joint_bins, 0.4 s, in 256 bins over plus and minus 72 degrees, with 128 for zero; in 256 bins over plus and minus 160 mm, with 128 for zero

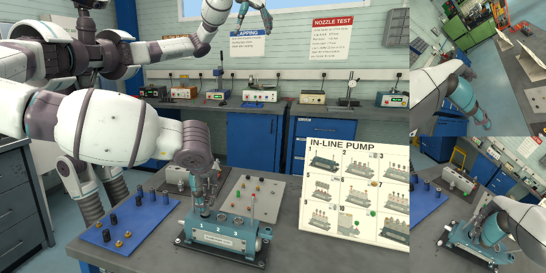R joints 92 56 -102 92 121 -53 -71, 637 -251 134, 0 0 -100, -1 100 0, 18, tips 22 37 153, 34 75 154, 9 75 154. L joints 107 61 -58 106 71 -106 51, 635 370 638, -1 0 -100, -96 -27 1, 119, tips 21 14 152, 30 -130 154, 6 -130 154. Torso joints 556. Base. Camera 873 -817 540, -36 88 -32, 93 37 -3

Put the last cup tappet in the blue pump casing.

125 127 129 126 127 130 126 6 128 128 128 128 128 128 128 128 128 128 128 128 128 128 128 128 255 128 128 128 128 128 128 128 128 128 128 128 128 128
